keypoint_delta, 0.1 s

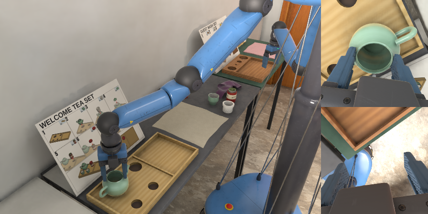R 669 742 1666, 0 100 4, 86 -2 51, 94. L -158 769 763, 0 100 0, -98 0 -19, 61. Base. Camera 863, 0 54 84, 100 -1 0

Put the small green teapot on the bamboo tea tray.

R500500500 L500504500510501502491501498 B500500500
